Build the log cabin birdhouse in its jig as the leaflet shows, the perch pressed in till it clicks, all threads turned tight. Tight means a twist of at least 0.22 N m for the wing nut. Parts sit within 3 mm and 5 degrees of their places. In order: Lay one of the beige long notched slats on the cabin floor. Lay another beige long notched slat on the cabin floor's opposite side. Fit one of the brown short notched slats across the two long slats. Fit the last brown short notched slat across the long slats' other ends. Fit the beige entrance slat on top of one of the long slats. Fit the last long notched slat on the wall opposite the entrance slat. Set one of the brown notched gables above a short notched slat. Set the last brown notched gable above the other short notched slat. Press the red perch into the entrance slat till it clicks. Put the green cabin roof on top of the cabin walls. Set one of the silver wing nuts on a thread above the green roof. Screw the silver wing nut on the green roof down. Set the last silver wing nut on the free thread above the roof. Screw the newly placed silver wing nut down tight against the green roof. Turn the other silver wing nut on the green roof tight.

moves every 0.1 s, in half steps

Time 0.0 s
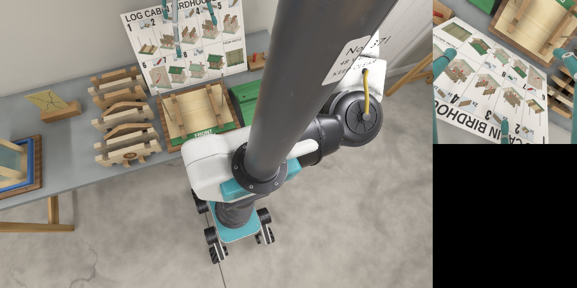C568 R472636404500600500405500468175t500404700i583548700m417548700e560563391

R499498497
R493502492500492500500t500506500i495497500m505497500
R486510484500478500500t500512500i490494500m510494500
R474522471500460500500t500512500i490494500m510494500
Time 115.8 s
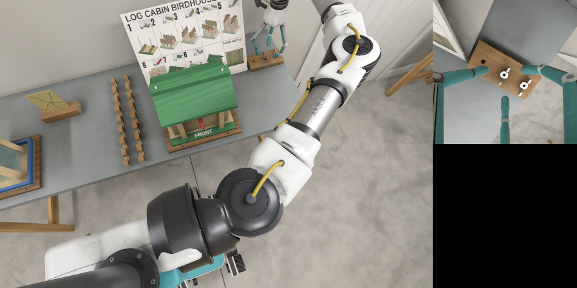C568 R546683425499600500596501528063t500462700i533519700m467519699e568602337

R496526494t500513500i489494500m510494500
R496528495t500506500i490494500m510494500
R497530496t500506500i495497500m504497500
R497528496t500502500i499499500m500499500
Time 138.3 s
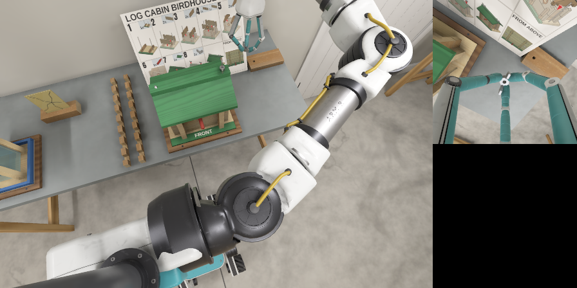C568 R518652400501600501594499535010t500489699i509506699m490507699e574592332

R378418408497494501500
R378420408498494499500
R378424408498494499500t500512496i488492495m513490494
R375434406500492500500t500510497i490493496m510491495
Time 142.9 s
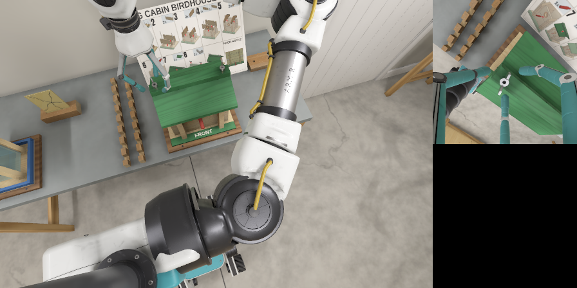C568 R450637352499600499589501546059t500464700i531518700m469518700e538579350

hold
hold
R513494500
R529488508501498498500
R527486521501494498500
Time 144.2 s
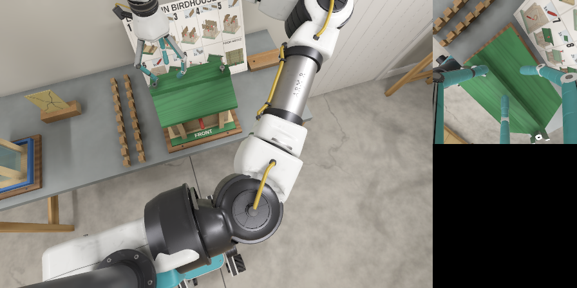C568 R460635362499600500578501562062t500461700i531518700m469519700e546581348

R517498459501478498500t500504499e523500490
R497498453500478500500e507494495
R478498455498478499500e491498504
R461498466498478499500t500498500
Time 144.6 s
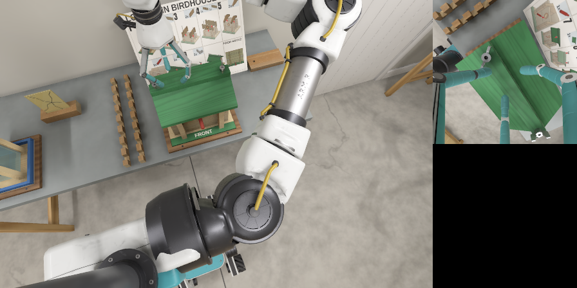C568 R462636356500600500569500572057t500468699i531518700m469519700e548580347

R449498481500478500500t500496501
R446498499500478500500t500495501
R447498515500478500500t500494501
R458498533500478500500t500495501
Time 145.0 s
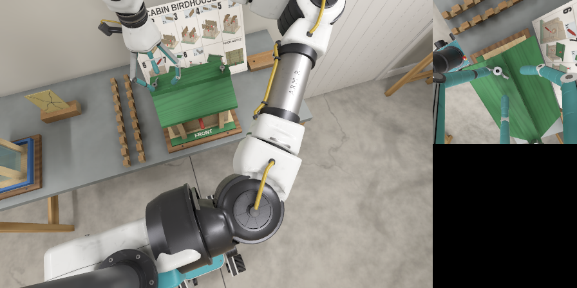C568 R454636355500600500560500580059t500465699i531518700m469519700e540580350

R471498543500478500500t500496501
R491498547502480501500t500498500
R508498545502480501500
R525498535502480501500t500503500
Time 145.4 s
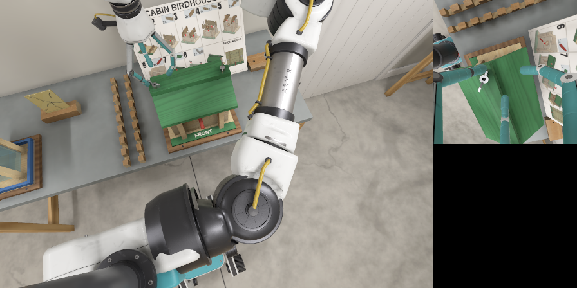C568 R451636362500600500549500587064t500458700i531518700m469519700e537581351

R536498523500480500500t500505500
R538498504500478500500t500507499
R539498486500478500500t500508499
R528500467500478500500t500506499
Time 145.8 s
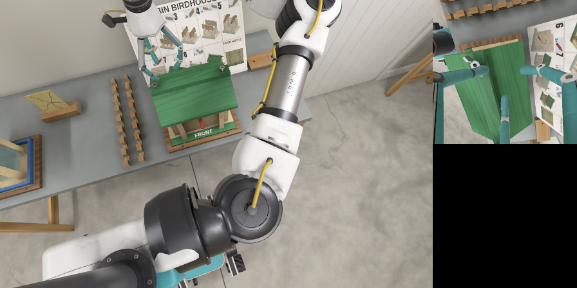C568 R457636365500600500539501592060t500464699i531518700m469519700e542582350

R517500455501478498500e522500491
R494498450501478498500e505498498
R476498454500478500500t500498500e487492503
R457498465500478500500t500496501
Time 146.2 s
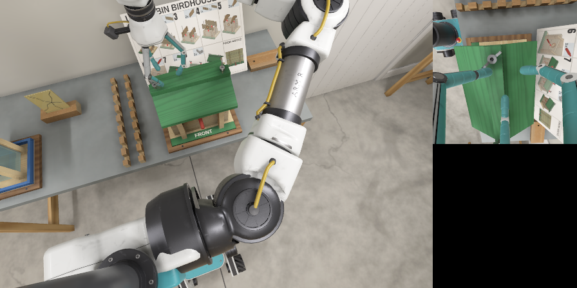C568 R458636359500600500527500596057t500469699i531518700m469519700e544582349

R448498478500478500500t500495501
R445498494500478500500t500494501
R446498513500478500500t500495501
R456498529500480500500t500496500
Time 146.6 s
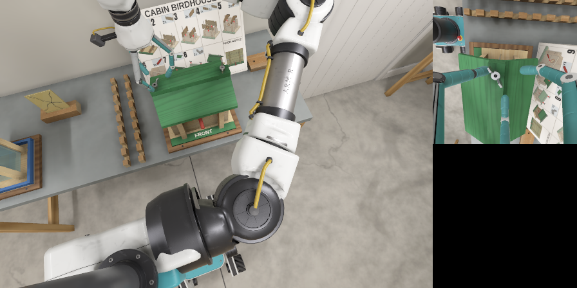C568 R451636357500600500516500599060t500464700i531518700m469519700e536581352

R470498541500480500500
R491500545500480500500
R508500542502478501500t500503500
R522498532502478501500t500505500
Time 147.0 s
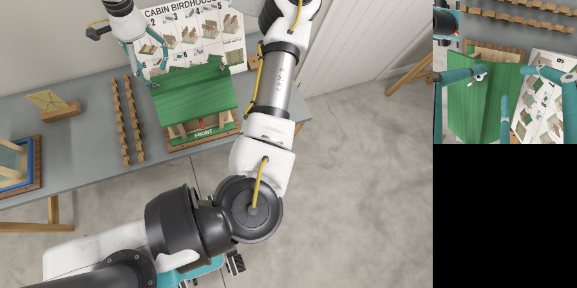C568 R447636364500600499503501600064t500458700i531518700m469519700e533582353

R536498518502478501500t500506500
R540498500500480500500t500507499
R539498482500478500500t500505499
R529498465500478500500t500503499
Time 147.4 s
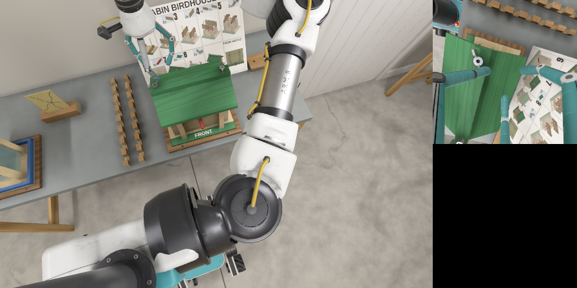C568 R452636366500600499491501600058t500467699i531518700m469519700e538583351

R515498454501478498500
R493498452501478498500t500498501
R475498456501478498500t500496501
R472498467500484500500t500494501
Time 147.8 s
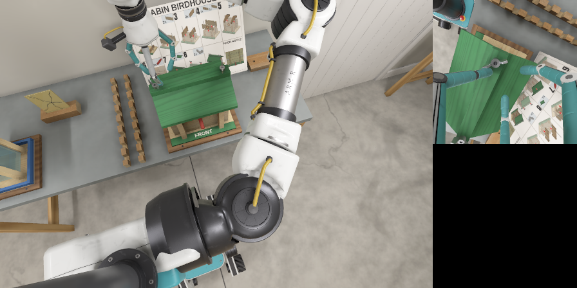C568 R453636359500600500479500598057t500469699i531518700m469519700e539583351

R479498480t500494501
Rt500494501
hold
Rt500496500
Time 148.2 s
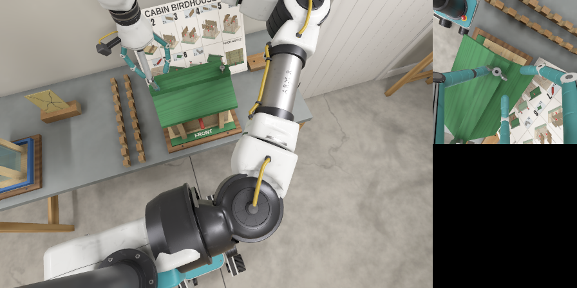C568 R451636357500600500475500597060t500463700i531518700m469519700e537583352

R497498496500500500500
R491498495500498500500
R476498490500492500500t500499500e485496503
R460498491500484500500e470494507
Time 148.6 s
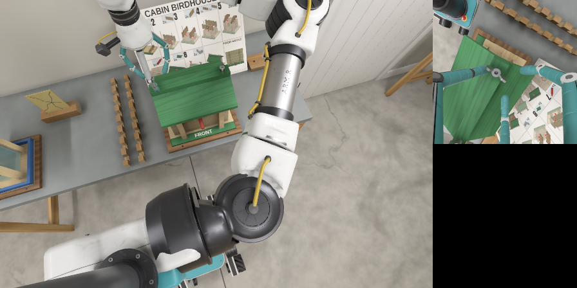C568 R450636357500600500473500596062t500461700i531518700m469519700e536583352

R451498499500480500500t500501500
R452498516500480500500
R464498531500480500500t500503500
R482498540502480501500
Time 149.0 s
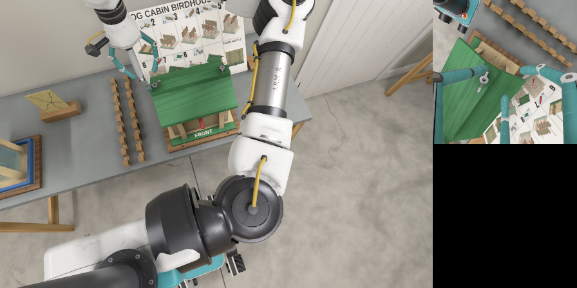C568 R443636359500600499462501593063t500460700i531518700m469519700e529582354

R500498540502480501500t500505500
R516498535502480501500t500506499
R531498523500478500500t500506499
R539500507500478500500t500505499
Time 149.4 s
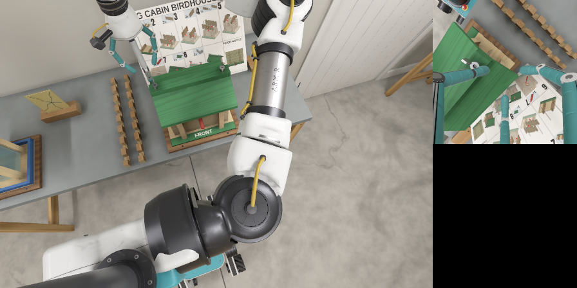C568 R444636365500600500452500588060t500464699i531518700m469519700e530583354

R540500487500478500500
R535498471501478498500
R521498455501478498500t500497501
R504498448501478498500t500496501
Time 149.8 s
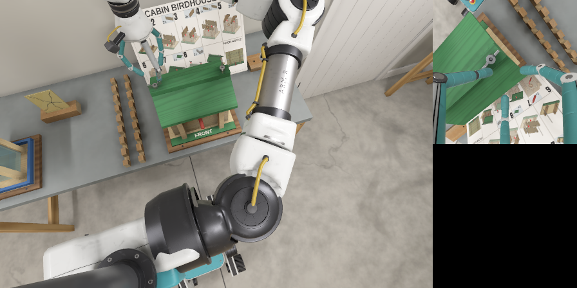C568 R450636362500600500442500581056t500470699i531518700m469519700e535584353

R485498445500478500500t500494501
R469498450500478500500t500493501
R456498464500478500500e467494508
R447498480500478500500t500495500
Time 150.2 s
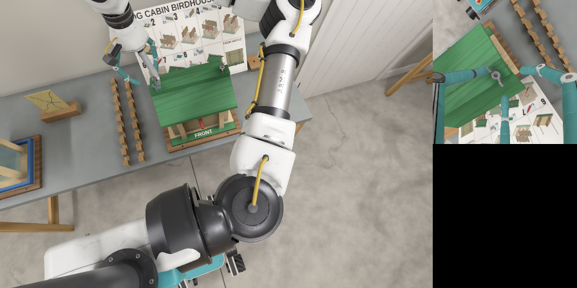C568 R447636355500600500432500573061t500462700i531518700m469519700e532584353

R447498498500480500500
R452498514500480500500
R465498529500480500500t500503500
R482498536500478500500t500506500
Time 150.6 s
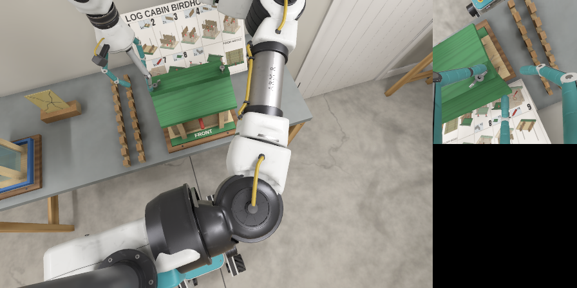C568 R440636355500600500425500566064t500457700i531518700m469519700e525583355

R502498535500478500500t500507499
R515496528502482501500t500508499
R514492516502488501500t500507499
R510482507
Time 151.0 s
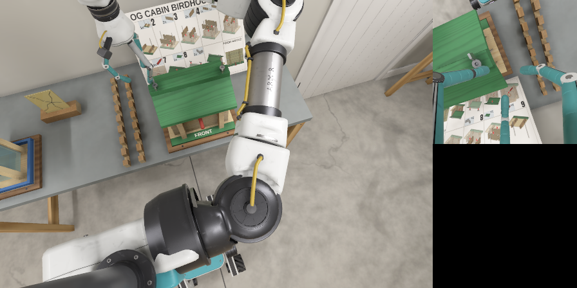C568 R440636361500600500417500556059t500466699i531518700m469519700e526584355

R504468502
R510460494t500499500
R527468478t500497501
R545484465t500497501
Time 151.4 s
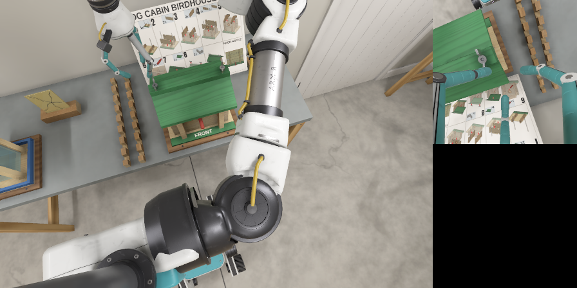C568 R441631361500600500417500555058t500467699i531518700m469519700e527582354

R558498458
R554504460t500498500
R537504472
hold
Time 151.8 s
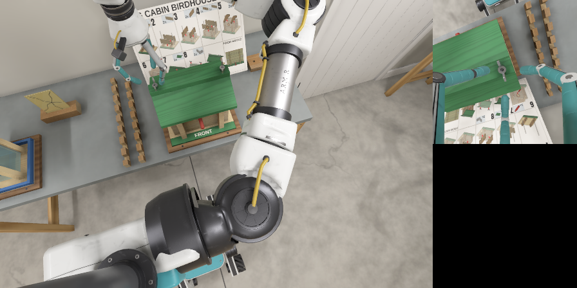C568 R450632355500600501417499555060t500463700i531518700m469519700e535583352

hold
hold
hold
R499504497498514499500t500505500i496498500m505497500e508498497
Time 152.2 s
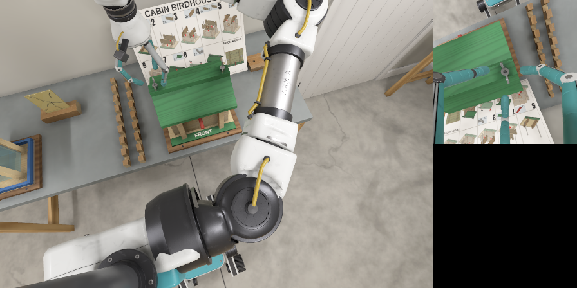C568 R451632354500600500417500555060t500463700i531518700m469519700e536583352

R500510500498526499500t500510500i491495500m509494500
R500514500500536500500t500512500i489494500m511493500
R503514499500538500500t500513500i489494500m511493500
R502514496500534500500t500504499i495497499m505497498
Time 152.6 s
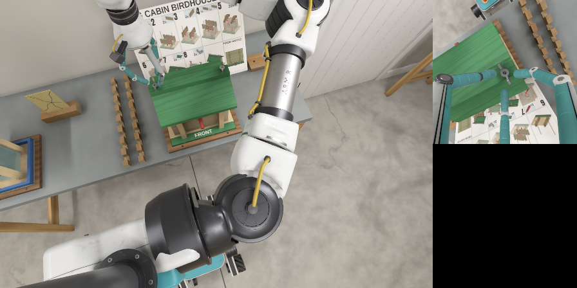C568 R451634355500600499429500570031t500478700i519511700m481511700e537583352

R502514496500530500500t500514496i483490494m518490494
R500516496500522500500t500503500i497498500m502499500
R500514496500518500500t500509498i489494497m511494497
R502510496500530500500t500515495i480489492m519489492
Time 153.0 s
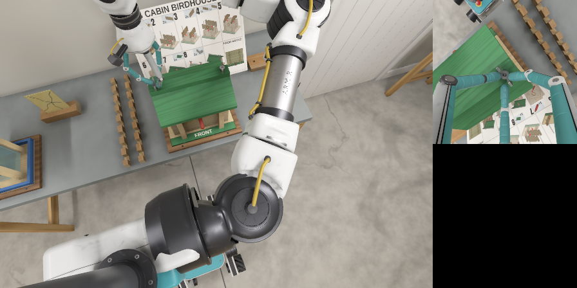C568 R451637354500600499438501578015t500485698i512507698m489506698e537584352

R503506495500550500500t500497501i504502501m496503501
R505502494501572498500i507503503
R505502494500586500500t500491504i507504503m483511507e515488492
R504500493500586500500t500495502i505502502m493504502e515486492
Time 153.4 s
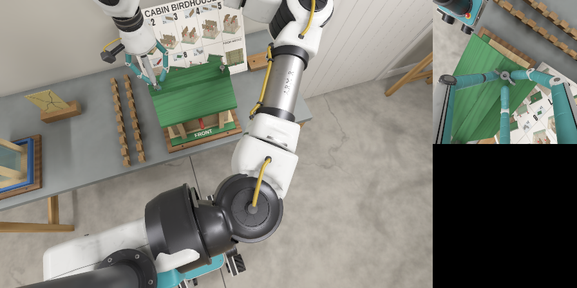C568 R452638354500600499474501596025t500481700i517509700m484510700e538584351

R502498492500582500500t500499500i500501500m499500500e514492494
R503498490500578500500t500501499i499499499e512496495
R502498492500576500500t500502499i497499499m501499500e512496495
R500496491500574500500
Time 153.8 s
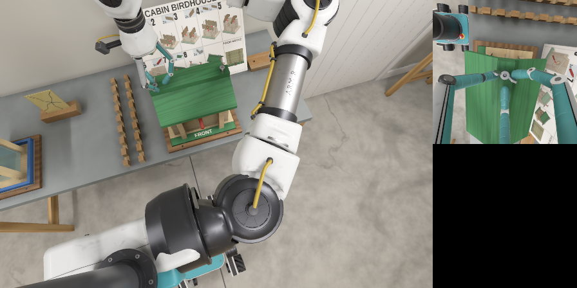C568 R453638353500600499518501598026t500481699i518509700m484509699e540582351

R500496491500574500500t500504499i494498498m503498499
R500496491500574500500t500508498i489494497m509495497
R500496491500574500500t500511496i484492494m513493495
R498498490501574498500t500507498i487493496m508495497
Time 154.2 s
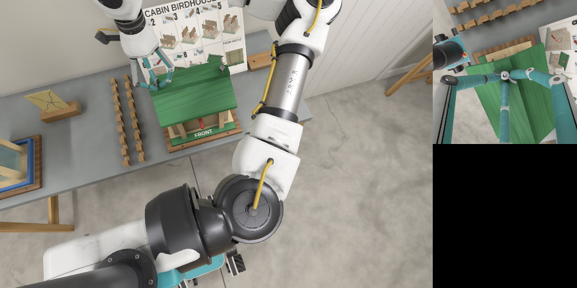C568 R453638352499600499556501583013t500486698i516507699m494503696e541581350

R498498490501574498500t500504499i489496497m502499500e509490496
R498498490501574498500t500501500i492498498m496502502e507486495
R498498490500576500500t500500501i493499499m495503503
R497498489500576500500t500499501i493500499m495503502
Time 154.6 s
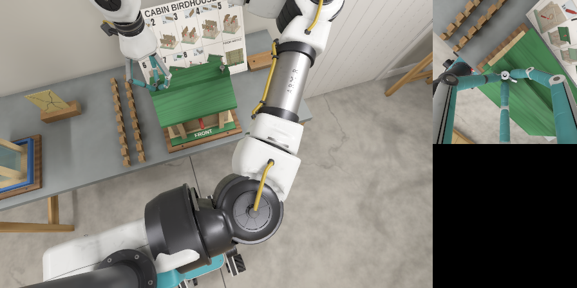C568 R453638351499600500585501553016t500486698i518507700m492505698e541578350

R496498491500574500500t500498501i493501499m496503502
R496498491500574500500i493501499m497502501
R493498492500574500500t500497501i494501499m497502501
R493498492500576500500m498501500
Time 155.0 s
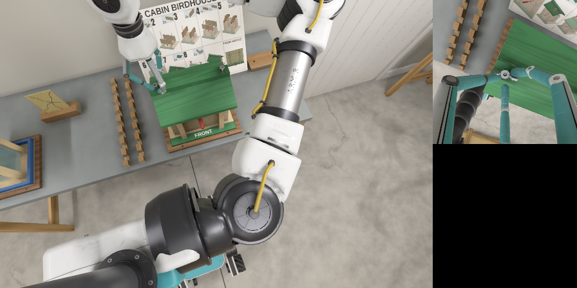C568 R452637350499600500599501514020t500486699i520507701m488507699e541577349

R492500494500572500500e500486496
R493500496500560500500m499500500
R495500497500544500500i492502498
R496500498500534500500i492502498
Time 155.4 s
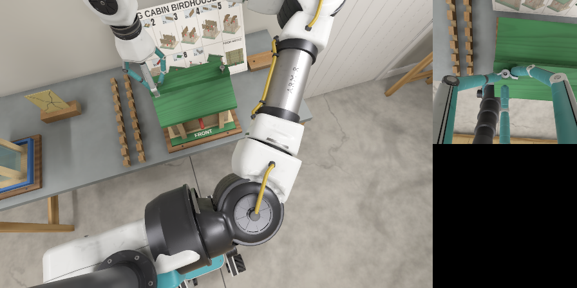C568 R452637349499600500598501483022t500487699i522506701m487508699e540575349

R496500500500528500500
R496498500500528500500
R496498500500526500500i491502499
R497498501498526499500m499501500
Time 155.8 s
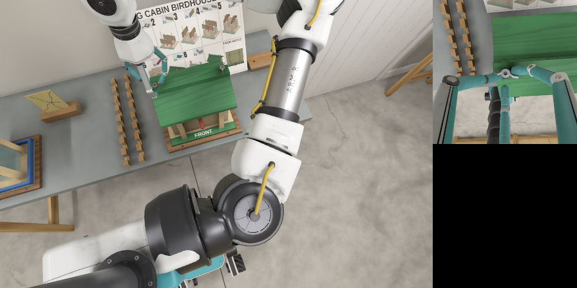C568 R451637349499600500595501469023t500487699i524506700m487508699e540574349

R497498501500526500500
R497500501500526500500
R497500501500526500500
R496500503500526500500
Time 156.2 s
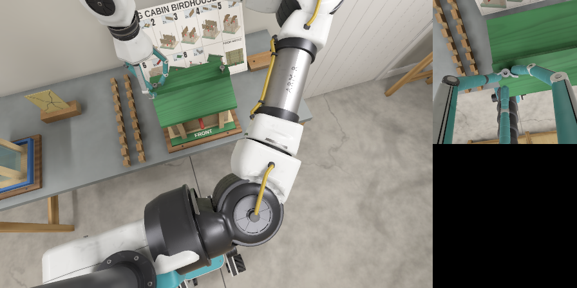C568 R451637349499600500591501458024t500487699i524505701m486508699e539574349

R496500503500528500500
R496500503500528500500
R501498498500492500500
hold
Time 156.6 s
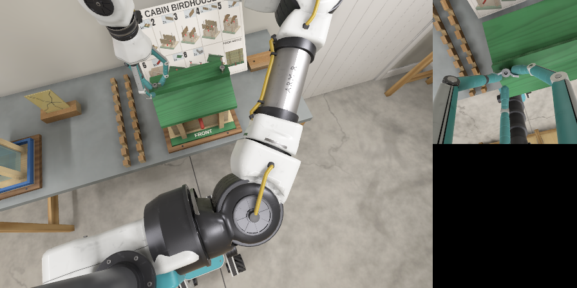C568 R450637349500600501587501451024t500487699i524505701m486508699e539573349

hold
hold
hold
R503498499500458500500i492502498
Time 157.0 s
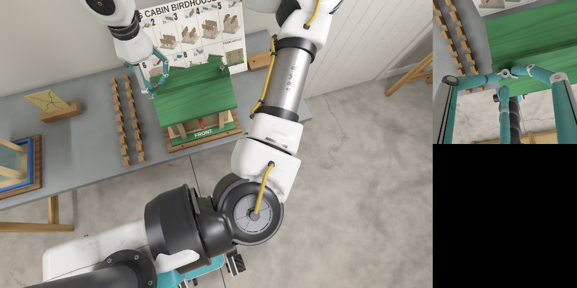C568 R451637349499600500590501456023t500486699i523505701m486508699e539574349

R507498499500416500500t500496500i493502498m499501500
R511496501500386500500t500495500i495503499m497501500e513518500
R513492502500382500500t500496500i497503499m497501500
R509482500500404500500i498503500
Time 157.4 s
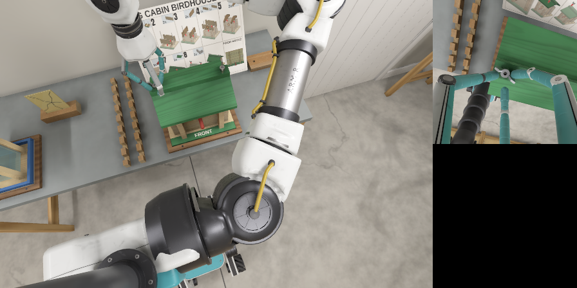C568 R453637349499600500599501513026t500481699i517509699m483509699e540576349

R506474501500432500500i499501500
R502466501500462500500
R503464499500478500500
R513468502501462498500
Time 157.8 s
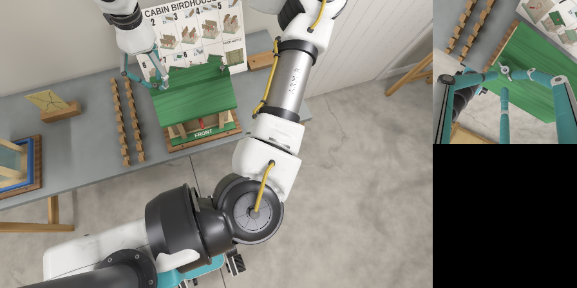C568 R453632350499600500593501537027t500480699i517510699m483510699e541576349

R529476510501436498500
R556484522501414498500e550520485
R584490534501402498500e574526475
R610492543500398500500e596530462
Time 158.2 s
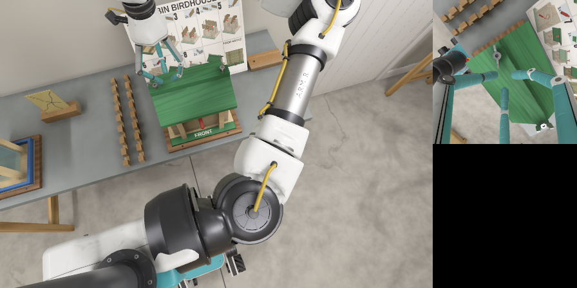C568 R461630353500600500572500570027t500480699i517510699m483510699e547578347

R627496550500398500500
R636500554500398500500
R638504555501398498500
R629506551501398498500
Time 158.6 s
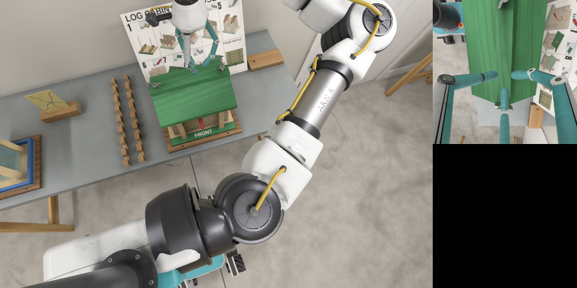C568 R485630364499600500515500599027t500480699i517510699m483510699e564584339

R617506544501398498500
R590508535501396498500
R564508524501402498500e542516466
R536506514501428498500
